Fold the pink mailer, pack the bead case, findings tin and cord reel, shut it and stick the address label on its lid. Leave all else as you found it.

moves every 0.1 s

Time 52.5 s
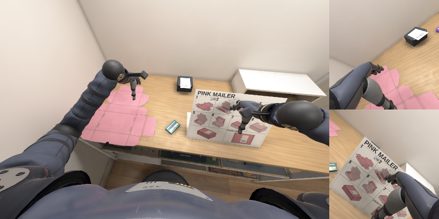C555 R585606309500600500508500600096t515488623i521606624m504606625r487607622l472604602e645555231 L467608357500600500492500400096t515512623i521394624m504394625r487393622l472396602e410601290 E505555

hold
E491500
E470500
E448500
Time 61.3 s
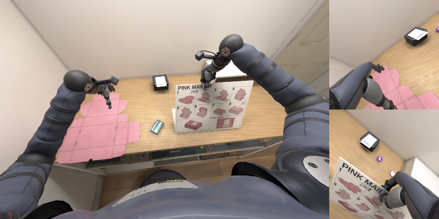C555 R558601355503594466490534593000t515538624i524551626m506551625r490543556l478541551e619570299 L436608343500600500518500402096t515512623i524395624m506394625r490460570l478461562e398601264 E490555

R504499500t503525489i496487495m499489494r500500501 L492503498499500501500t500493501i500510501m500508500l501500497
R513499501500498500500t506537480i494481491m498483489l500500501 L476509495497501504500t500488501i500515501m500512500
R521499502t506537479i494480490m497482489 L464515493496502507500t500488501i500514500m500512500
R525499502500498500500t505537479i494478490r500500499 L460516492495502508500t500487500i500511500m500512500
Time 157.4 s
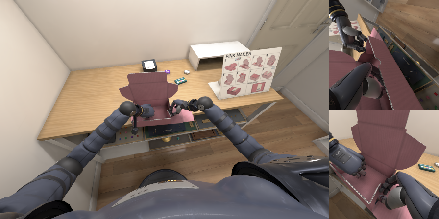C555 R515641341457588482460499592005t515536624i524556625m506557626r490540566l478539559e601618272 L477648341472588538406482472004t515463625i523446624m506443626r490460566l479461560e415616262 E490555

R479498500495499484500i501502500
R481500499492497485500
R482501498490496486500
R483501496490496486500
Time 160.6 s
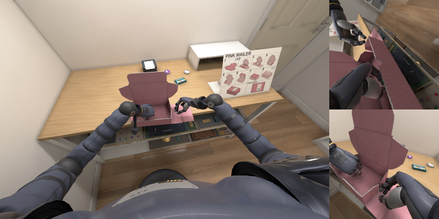C555 R525636341453587483460497592005t515537624i524557625m507557626r490540566l478539559e609613268 L477648341472588538406482472003t515463625i523448625m506443626r490460566l479461560e415616262 E490555

Li505475501
R500501501500500500500 Li505480502
Li505480504
R504502498500502502500t500494500i500506500m500506500
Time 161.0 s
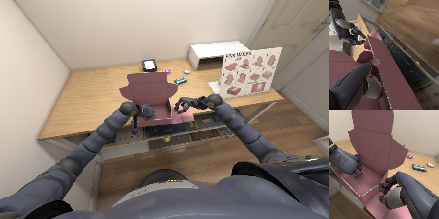C555 R526636341453586483461496592005t515537624i524557625m507557626r490540566l478539559e609613268 L477649341472588538406482472004t515463625i523445621m506443626r490460566l479461560e416616261 E490555

R514504490501506507500t500485500i500515500m500515500 Li505480507
R523505481503510512500t500481500i500519500m500519500
R528506477503512514500e517495440
R528507477503512514500e513492440 Li505479507
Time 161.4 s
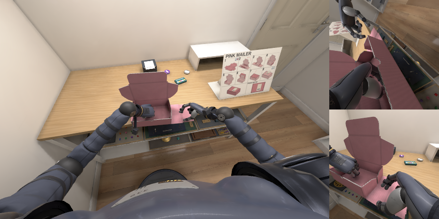C555 R535637333437577494476488596042t515519624i524575625m507575626r490540566l478539559e616612250 L477649341472588538406482472004t515463625i523446622m506443626r490460566l479461560e415617261 E490555

R527507477503512514500e512487443
R526507478503512514500e512483449 Li505478507
R526507478503512514500e512478456 Li505476507
R525512480503512513500e500487457 Li505475506
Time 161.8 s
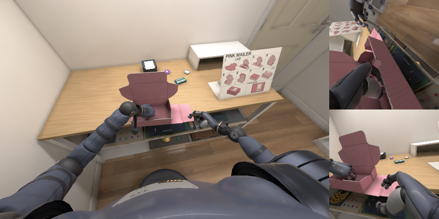C555 R546639324423563510497480598044t515517624i524577625m507577626r490540566l478539559e621604228 L477648341472588538406482472003t515463625i523448625m506443626r490460566l479461560e415617261 E490555

R520527485502510510500e474510457
R513541491501507508500 Li506472504
R504548498 Li507470503
R496549508 Li507469503
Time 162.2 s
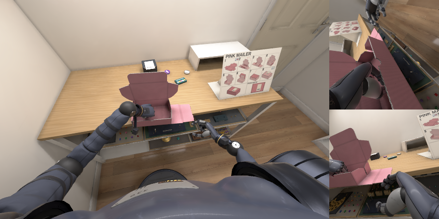C554 R550656321418555518507478597044t515517624i524577625m507577626r490540566l478539559e606613214 L477648341472588538406482472003t515464625i523448626m506443626r490460566l479461560e416616262 E490555

R489539525500500500500 Li507469502
R487522535 Li507471502
R492495525 Li506474501
R498472510500499499500e529487510 Li506476500
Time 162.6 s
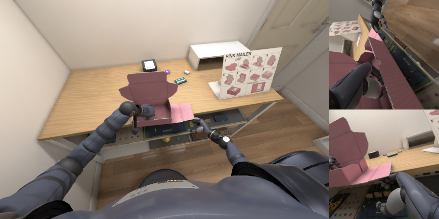C555 R546660330418554518507478597044t515517624i523576625m507577626r490540566l478539559e599621224 L477648340472588538406482472003t515464625i523447625m506443626r490460566l479461560e416616261 E490555

R500464503501495498500 Li505478500
R499465504502490496500
R497469506503486495500 Li504483504
R497474507504484495500
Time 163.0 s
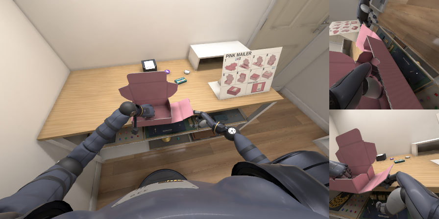C555 R545646331419559507490474596044t515517624i523576625m507577626r490540566l478539559e613613230 L477649341472588538406482472005t515464625i523445621m506443626r490460566l479461560e416616261 E490555

R496478507506484495500 Li504484506
R494480507508484495500i501500500
R491483508511485495500 Li504484507
R489486509512486496500
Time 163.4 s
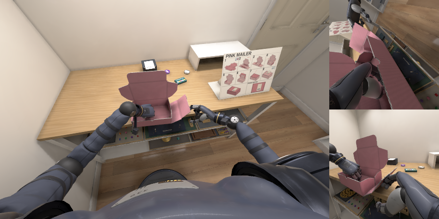C555 R543639333423564498469465589044t515517624i524575625m507577626r490540566l478539559e616612240 L477649341472588538406482472004t515463625i523446621m506443626r490460566l479461560e415617261 E490555

R489488509512487496500 Li505482507
R489488509512487496500 Li505480507
R489490508512487497500 Li506478507
R488492508512487497500i500502500 Li506477506
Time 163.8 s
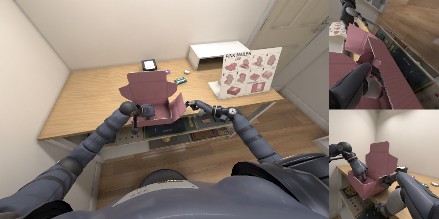C555 R539634337427569496451452573044t515517624i524575625m507577626r490540566l478539559e613614249 L477648341472588538406482472003t515463625i523448624m506443626r490460566l479461560e415616261 E490555

R489494509512487498500 Li506476505
R489495509512487498500 Li506475504
R488496508512486498500 Li506474504
R488496507512486498500i500503501 Li506473504
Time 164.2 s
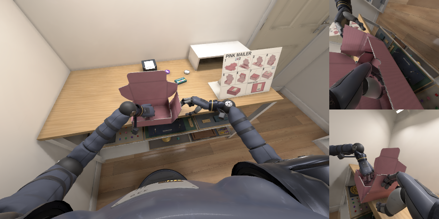C555 R534631340431572494435442548044t515517624i524576625m507577626r490540566l478539559e609616259 L477648341472588538406482472003t515463625i523447624m506443626r490460566l479461560e415616261 E490555

R488496507512487498500
R487496507512487498500 Li507472505
R485496507511486498500
R484497506511486498500 Li507471505
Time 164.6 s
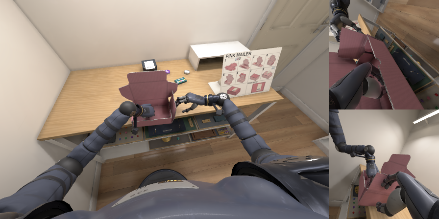C555 R529629342434575494427437526045t515517624i524577626m507577626r490540566l478539559e604616269 L477648341472588538406482472004t515463625i523447625m506443626r490460566l479461560e415616262 E490555

R483497506511486497500i500501500
R482498505511486497500 Li507470503
R476500505510487495500 Li507469503
R471506504509490494500i500501499 Li507469502
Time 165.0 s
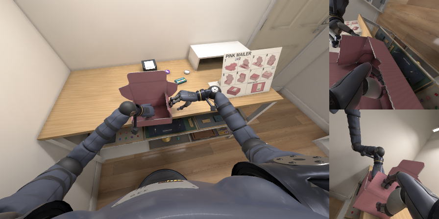C555 R519628343440580494420440497044t515517624i524575626m507577626r490540566l478539559e598615279 L477648341472588538406482472003t515463625i523447626m506443626r490460566l479461560e415616262 E490555

R472517503506494494500 Li507470502
R476524502503497494500i500504500 Li507472501
R486518503 Li506474501
Ri500500501 Li506476501
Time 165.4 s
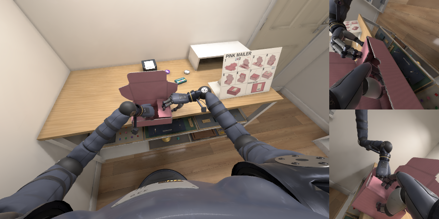C555 R512635344446584495417445491045t515517624i524578625m507577625r490540566l478539559e593616283 L477648341472588538406482472004t515463625i523445623m506443626r490460566l479461560e416616261 E490555

Ri500499500m499501500 Li505478503
Ri500498500 Li505479504
R500502501 Li505480505
hold
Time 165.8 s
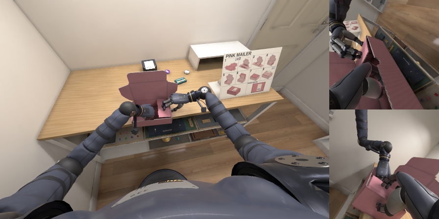C555 R512635344446584495417445491045t515517624i524576625m506577625r490540566l478539559e593616283 L477649341472588538406482472005t515463625i523445622m506443626r490460566l479461560e416616261 E490555

R500502502500500498500t500505500i500495500m500496500
R498503503501498491500m501500500 Li505480506
R497504504501496485500i500498500
R498505503502496482500t500506499i499497499m500497499r500500499
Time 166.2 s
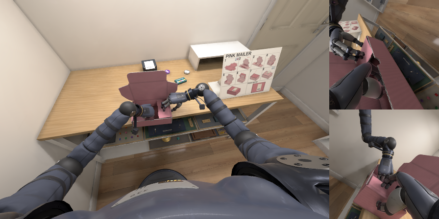C555 R511636344459591494410459487041t516520624i524575626m507577625r490540566l478539559e592614287 L477648341472588538406482472004t515463625i523445623m506443626r490460566l479461560e415616261 E490555

R498505502503497481500r500500498l500500499 Li506478507
R498506501503498481500t500505499i499495499m499496499l500500498
R498506501503498482500i500495500m500497500r500501498 Li506476506
R499507501503498482500i500496500
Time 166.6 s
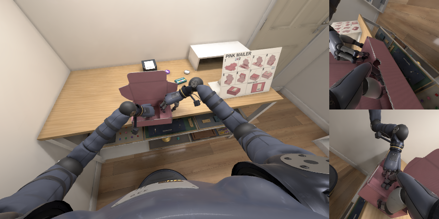C555 R512638344482598498403482483034t515524623i523573625m506574624r490540564l478539558e592609294 L477648341472588538406482472003t515463625i523447626m506443626r490460566l479461560e416616262 E490555

R499508501503498481500i500497500 Li506474504
R499509501503497481500t500502500 Li506473503
R498510501503496482500t500501500r500500499l501501499 Li507472503
R498512501504495482500t500503500i500497500m500498500 Li507471503
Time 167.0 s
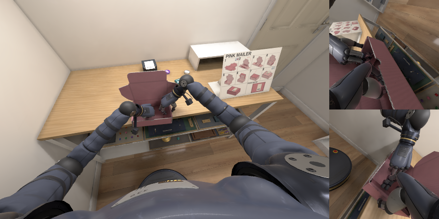C554 R512641344513599503403513478030t516526623i523571625m506573625r490541563l479539557e587605301 L477648341472588538406482472003t515463625i523447626m506443626r490460566l479461560e416616262 E490555

R499513501504495483500i500496500m500497500 Li508468502
R501514503503496489500t500503500 Li507470502
R501513504501497495500t500503500i500496500m500498500 Li506472501
R502508503m500498500 Li506474501
